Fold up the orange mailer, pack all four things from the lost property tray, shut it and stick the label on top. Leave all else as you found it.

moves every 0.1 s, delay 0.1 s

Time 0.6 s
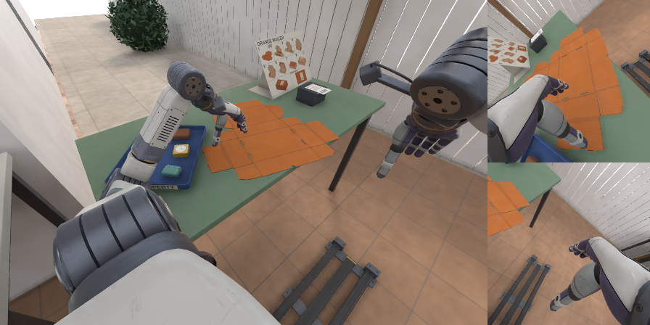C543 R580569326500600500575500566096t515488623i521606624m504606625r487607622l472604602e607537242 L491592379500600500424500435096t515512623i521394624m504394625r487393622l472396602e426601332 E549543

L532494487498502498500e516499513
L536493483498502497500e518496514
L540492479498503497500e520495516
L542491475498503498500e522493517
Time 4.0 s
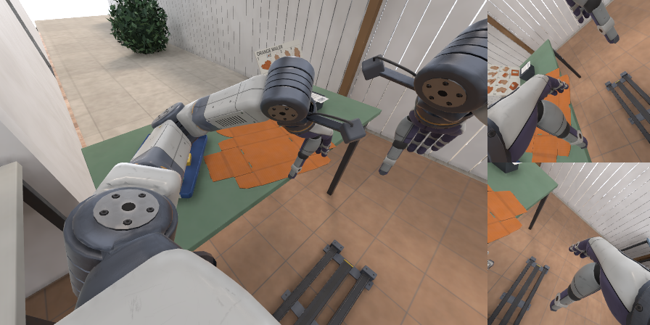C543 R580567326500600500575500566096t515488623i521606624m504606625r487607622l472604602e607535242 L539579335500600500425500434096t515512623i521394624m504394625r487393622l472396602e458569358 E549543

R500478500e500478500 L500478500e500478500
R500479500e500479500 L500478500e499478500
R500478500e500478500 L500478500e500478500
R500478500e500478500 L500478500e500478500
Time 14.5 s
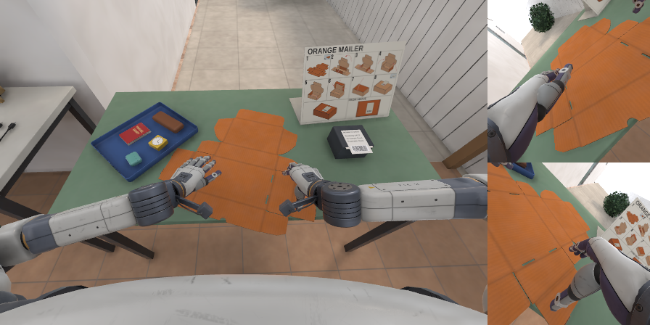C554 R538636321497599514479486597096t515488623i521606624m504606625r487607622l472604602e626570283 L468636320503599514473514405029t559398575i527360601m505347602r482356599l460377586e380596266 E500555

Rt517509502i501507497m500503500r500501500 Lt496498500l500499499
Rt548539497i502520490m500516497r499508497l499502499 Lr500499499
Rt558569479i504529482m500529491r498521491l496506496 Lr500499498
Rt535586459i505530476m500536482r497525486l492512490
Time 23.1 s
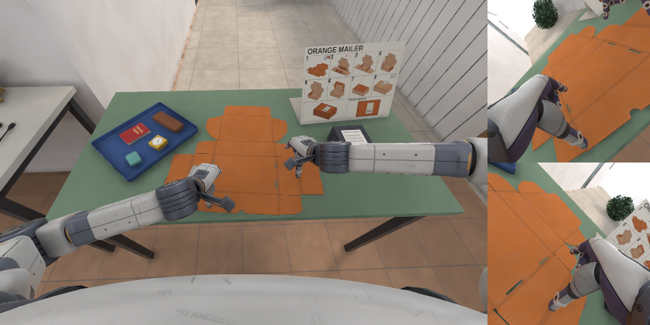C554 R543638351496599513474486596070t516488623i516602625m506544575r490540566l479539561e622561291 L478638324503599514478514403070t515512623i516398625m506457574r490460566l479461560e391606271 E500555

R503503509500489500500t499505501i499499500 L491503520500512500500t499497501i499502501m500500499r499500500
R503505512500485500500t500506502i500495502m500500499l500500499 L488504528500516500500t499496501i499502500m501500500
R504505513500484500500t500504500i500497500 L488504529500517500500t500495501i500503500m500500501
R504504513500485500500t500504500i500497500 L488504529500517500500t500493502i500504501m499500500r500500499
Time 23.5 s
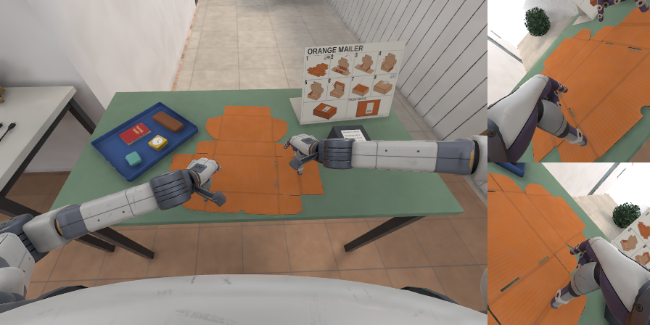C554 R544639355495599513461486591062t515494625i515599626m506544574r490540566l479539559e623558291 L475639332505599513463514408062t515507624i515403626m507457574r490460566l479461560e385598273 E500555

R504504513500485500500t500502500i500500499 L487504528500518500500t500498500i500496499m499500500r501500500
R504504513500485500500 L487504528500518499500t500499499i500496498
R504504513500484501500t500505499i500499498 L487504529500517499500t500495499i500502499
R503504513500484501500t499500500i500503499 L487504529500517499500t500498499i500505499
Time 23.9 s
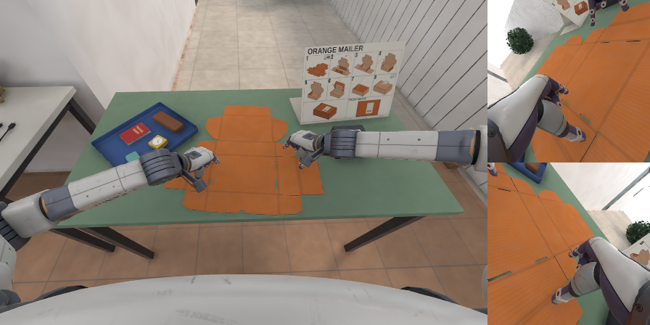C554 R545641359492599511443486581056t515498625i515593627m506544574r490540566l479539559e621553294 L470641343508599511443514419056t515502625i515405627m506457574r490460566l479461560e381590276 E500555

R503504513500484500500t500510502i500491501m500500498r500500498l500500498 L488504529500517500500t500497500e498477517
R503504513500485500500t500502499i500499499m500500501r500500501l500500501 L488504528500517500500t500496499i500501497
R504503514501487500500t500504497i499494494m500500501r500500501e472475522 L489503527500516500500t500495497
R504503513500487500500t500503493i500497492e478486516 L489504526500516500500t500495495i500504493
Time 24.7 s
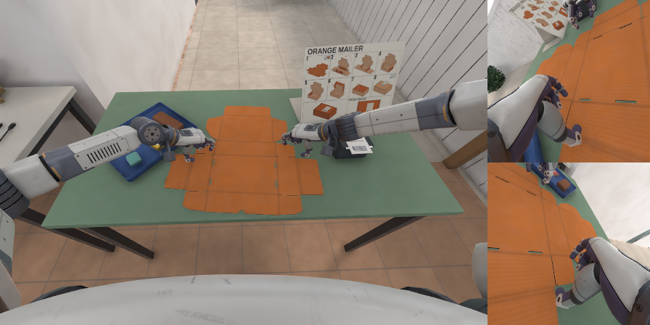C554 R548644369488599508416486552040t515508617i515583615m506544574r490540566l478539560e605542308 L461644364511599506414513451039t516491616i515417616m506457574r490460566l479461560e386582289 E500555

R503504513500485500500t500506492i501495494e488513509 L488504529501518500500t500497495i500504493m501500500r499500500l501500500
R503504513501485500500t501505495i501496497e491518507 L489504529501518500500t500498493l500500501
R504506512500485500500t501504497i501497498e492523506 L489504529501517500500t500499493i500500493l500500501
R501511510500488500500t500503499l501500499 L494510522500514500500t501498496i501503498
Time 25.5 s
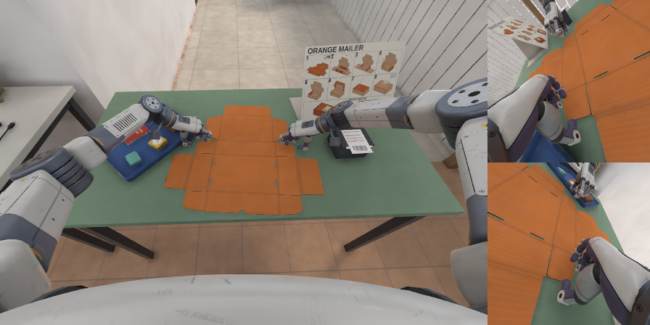C554 R548653376487599503404486524023t516520606i517573607m506544573r490540565l479539559e597559312 L457653380515599502402515483024t516480607i516426607m507457574r490460565l478461559e407588303 E500555

R493510500e498513500 L507510500t500502500i500498501m500500501r500500501l500500501
R491502501e498505501 L509503500
R488503500e498505500 L511502500
R488503500e498506501 L510502500
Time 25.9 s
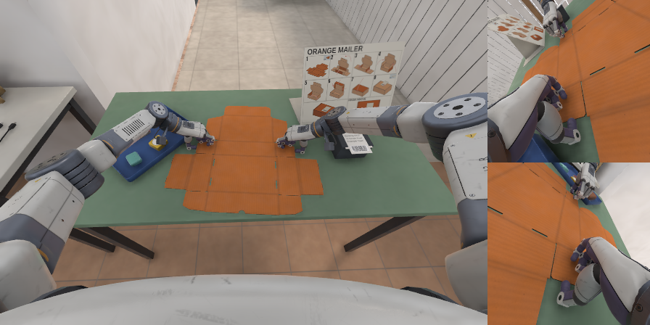C554 R546656377487599504404487525027t516517607i516575607m506544574r490540566l479539560e597562312 L458656380514599503402514483027t516483607i517425608m506457574r490460566l478461560e409589304 E500555

Re498504501 L509502500t501498499
R491502500t501504499 L508501500t501496499
R491500500 L508499500
R491497500t502506498e501500499 L507496500t502494498
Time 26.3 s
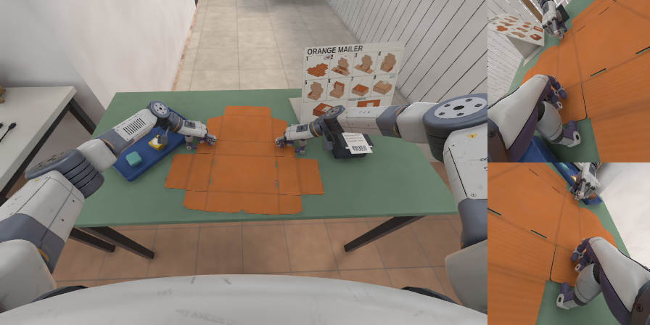C554 R546656377488599504404487525029t515515608i516575607m506544574r490540566l479539560e597561312 L459655380513599503402513483030t515485608i517425608m506457574r490460566l478461560e408589304 E500555

R491494499e504501498 L507493500
R491490499t502508497 L508490500t502492497
R490487499 L510487499t502492496
R489484499t502509495 L512485499t503491496
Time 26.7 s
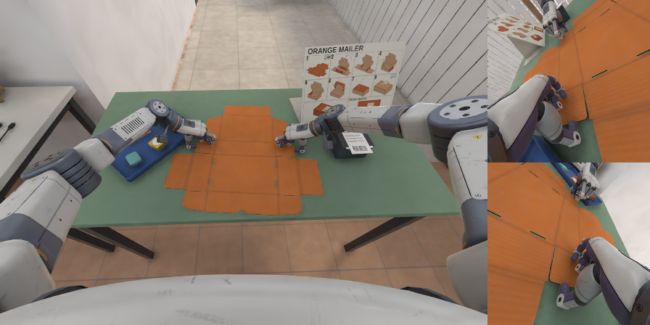C554 R545654376488599504404487525030t516515608i516575607m506544574r490540566l479539560e599561311 L459653380513599502402513483030t515485608i517425608m506457574r490460566l478461560e407588303 E500555

R487484499t502510495 L514484499t503491495
R484484500 L517485498t503491495
R481486500i500499500 L519486498t502492496i500501500
R479488500t500504499i500498500 L521489498t500496499i500503499e500494503
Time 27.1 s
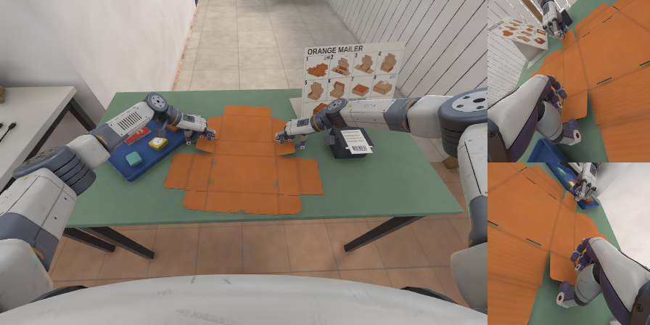C554 R544647377488599504404487525026t516518606i516575607m506544574r490540566l479539560e599556312 L461646381513599503402513483025t516481606i517425608m506457574r490460566l478461560e405585304 E500555

R478491499t500503500i501496499m500500498r500500498l500500498e497494502 L521493498i500504499m500500498r500499498l501500498
R479494499i500497499m500500497r500500497e498499502 L519496498t500499501m500500497
R480496500499500503500m500500497l500500498 L518497498499500498500m500500497r500500497l500500498
R480498500500500504500t501504500i500498500m500500498r500501498l500500498 L519499499500500497500t501496500i500503499m500500497r500500498l500500498
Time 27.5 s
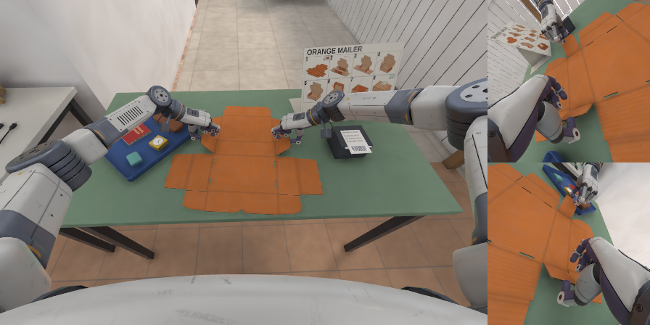C554 R538641378487599504404487525022t515520606i517571607m506544572r490540564l479539558e599553313 L466640380514599503402514483022t515479605i517428607m506457572r490459564l479461558e405583306 E500555

R480500499501500505500t501504500i500497500m500500498 L519500499500500495500t502496500i501504499r500500498
R480504499501500506500t501505500i500496499m500500498r500501498l501501498 L518504499500500494500t502495500i501505499m500500498r500499498l500499498
R483510500501500506500t502505501i501495499 L516509499500500494500t502495501i501505500
R482514500501500507500t502503501i501495499m500500498r500500498 L517513499501500493500t501496501i500504499m500500498r500499498l500499498
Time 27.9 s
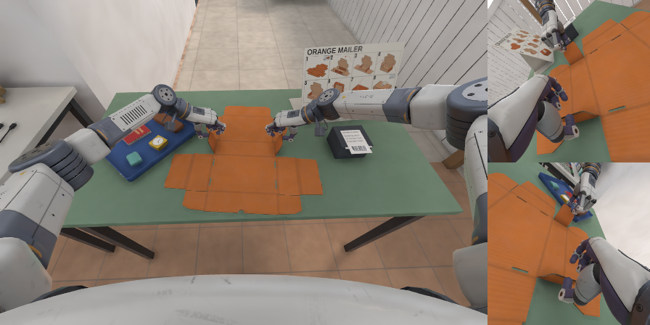C554 R531638377481598506405480525013t516528603i517567606m506544569r490541562l479540556e599555312 L473638379519598504403520484012t516472603i518433606m506456569r490459562l478460556e406585305 E500555

R479516500501500508500t501501503i500495500l500500499 L521515498501500492500t501498502i500505499
R474514501502500509500t501503501i501495499 L526514499501500491500t501496501i501505499l501500499
R471512501502500508500t501505499i501495499 L529512498501500492500t501495500i501505500
R473516500503500508500t500503500i500498501 L527516498502500492500t501498500i500501501
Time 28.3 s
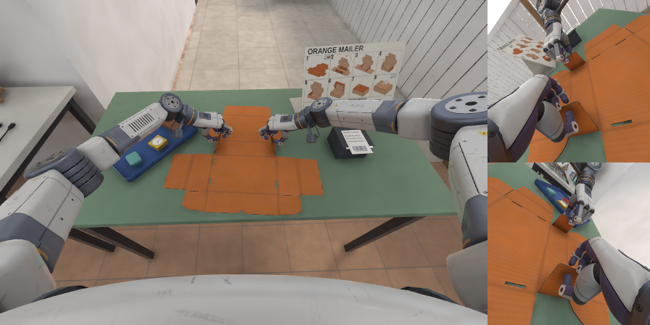C554 R524643376473596507407472524007t517530605i518562605m506544568r490541560l479540555e597561311 L480643378528596504405528484006t517468604i518439605m506456568r490458560l478459554e409589303 E500555

R477521501502500507500m500500501r500500501l500500501 L523521498502500493500t500499500i499500501m500500501r500500501l500500501
R492513501t500498502i499503502m500501504r500500504l500500503 L509513500501500497500t500503502i499497502m500500506r500501503l500501503
R508493500500500498500t500497502i499504501l500500503 L492493501499500502500t499504503i499497502m500500504e490490501
R524477499499500494500t500496502m500501503 L476477502499500506500t500505502e478480503
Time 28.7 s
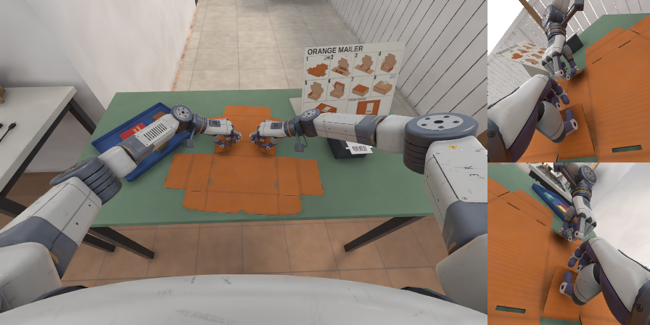C554 R516649377465593508410464523005t518533605i518561607m506544570r490541563l478540557e594570311 L489649378535593506408536485004t518467605i518438607m506457571r490459562l479460556e415594303 E500555

R531474498498500492500t500496502m500500502r500500502l500500502 L468475501499500508500t500504501i500498500m500500502r500500502l500500502e475478501
R533478498498500492500t500497501i500502501 L466479501499500508500t500503500i500498500r500500502
R532481499498500492500t500499500m500500501r500499501 L467482502498500508500t500501500m500500502r500500502l500500502
R530482500498500492500t500498499i500503500m500499501r500499501l501499501 L471481503498500508500t500502500i500496500r500500502
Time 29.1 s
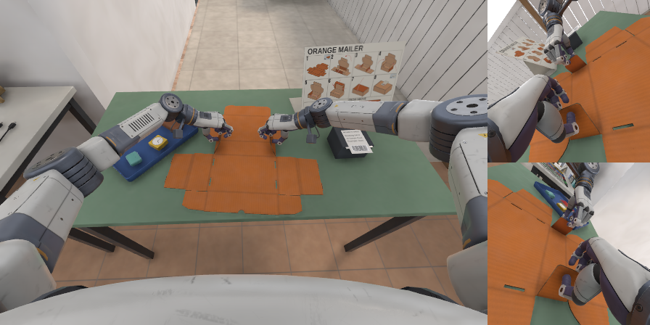C554 R527640376475596507407474524011t517528607i518565608m506544573r490541565l478540559e600557311 L477639379526596505405526484011t517472607i518436608m506457574r490459565l478461558e406586304 E500555

R526480500497500493500m500499501 L474480502498500508500
R518484500498500495500 L482483501499500506500
R508492499499500497500m500500501
hold
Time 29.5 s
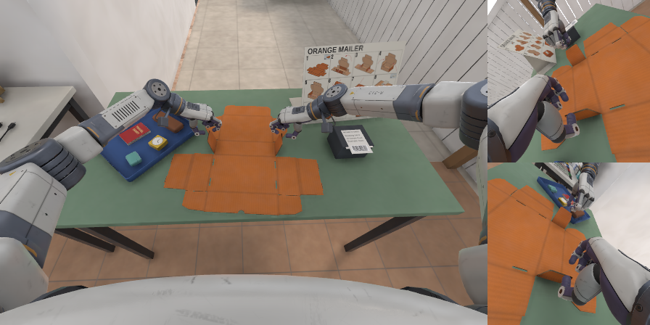C554 R536633376482598505405482524014t517527606i518567608m506543574r490540566l479539560e602549310 L468633379517598503403518484014t518473607i518432608m506457574r490459566l478461559e402581304 E500555

hold
R500500501
hold
Rt500499500i500501500 Lt499501500i499499500
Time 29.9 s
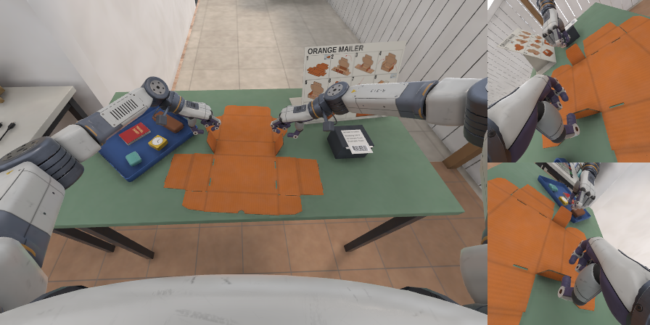C554 R537633376483598505405483525014t517527606i518567608m506544574r490540566l479539560e602549310 L467633379517599503403517484014t518474607i518432608m506457574r490459566l478461559e402581304 E500555

R503501486500498500500t499498500i499502500 L495501487500501500500t499502500
R508503466500496499500 L488502467500503500500e471499480
R513503448500495499500t499498500i499502500 L482503450500505501500t500502500i500498500
R513502441500494499500t500499500i500501500 L481503442500507501500i500499500
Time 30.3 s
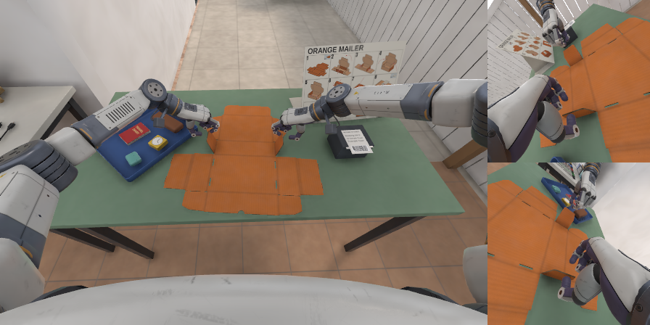C555 R539634368484599504404483522016t517525606i517569608m506544575r490540566l479539560e609546304 L465633371517599502402517486016t517475607i517431608m506457574r490459566l478461559e393580296 E500555

R514503441499494499500t500497500i500503500e534497470 L481504443500507501500t500503500i500497500
R514505443499494499500t500499500i500501500e534503467 L481505444499506501500t500501500i500499500
R514505443499494500500t500497500i500503500e534509464 L481505444499506501500t500503500i500497500
R514504442499494500500t500499500i500501500e533512460 L481504443499506500500t500501500i500499500
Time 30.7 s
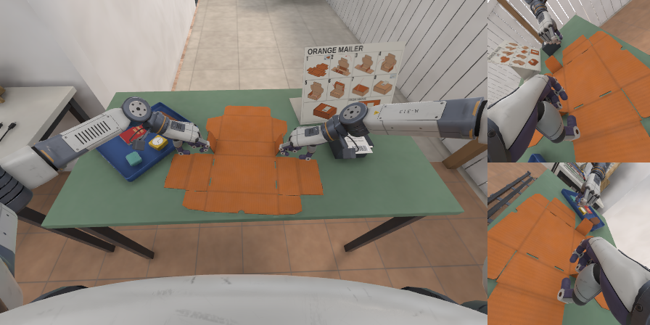C554 R544635346485599503402485514020t517523606i517571608m506544575r490540566l479539560e622546292 L457635350515599502401515494020t517477607i517429608m506457574r490459566l478461559e380579282 E500555

R514503442499494499500t500496500i500503500e529511460 L481504444499507500500t499503500i499497500e473489463
R512505444499494499500t500499500i500501500e526513460 L482506445499507501500t500501500i500499500e476488464
R506514455499495499500t499498500i499502500e516514473 L489515456499505501500t500502500i500498500e485491474
R497530471499497499500 L500530470499503500500
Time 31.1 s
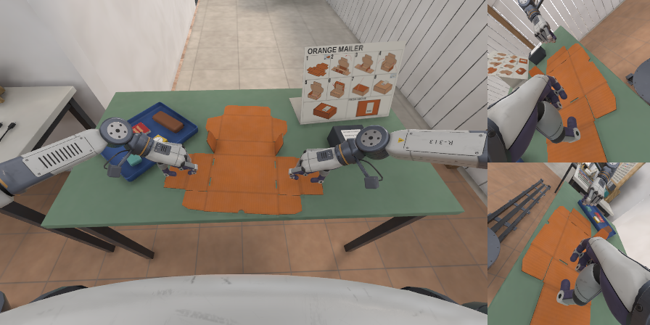C554 R549637324486599501401485506024t517520606i517574608m506544575r490540566l479539560e633551278 L451637329514599500401514502023t516480607i517426608m506457574r490459566l478461559e370575269 E500555

R490538487t500499500 L509538487499502500500
R487539498500499500500 L512539496
R490534501 L510535500
R493527501 L508528500
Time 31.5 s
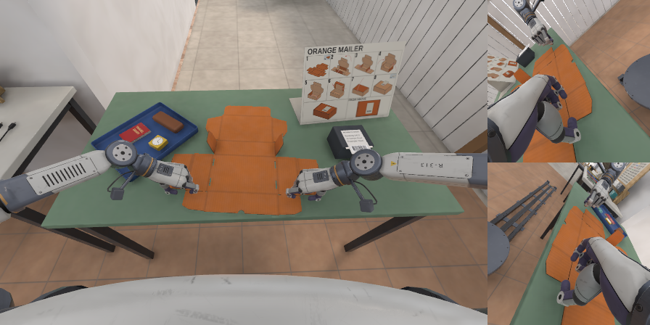C554 R546650319486599501401486504025t516519606i516575608m506544575r490540566l479539560e629559282 L454650323514599499401514505025t517481607i517425608m506457574r490459566l478461559e373581270 E500555

R494518499 L507518499
R492509500 L507509499
R491503501 L509502500
R489503501 L511502499
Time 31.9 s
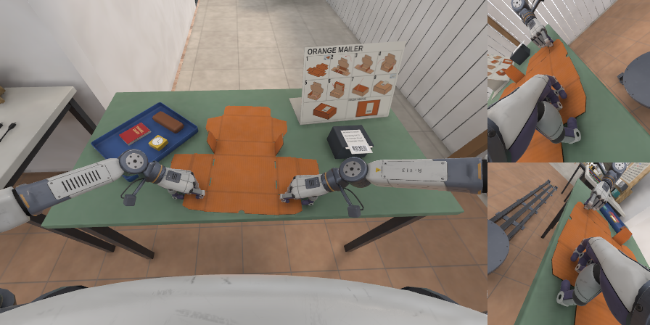C554 R544656320486599501401486505026t516518606i516575608m506544575r490540566l479539560e627561286 L456656323513599500401513504026t517482607i517425608m506457574r490459566l478461559e375584272 E500555

R489503501 L511502499500500499500t499499500
Rt499503499 L510503499
R492503499t498505499 L508502499
R493501499t498506498 L507500499t499494498
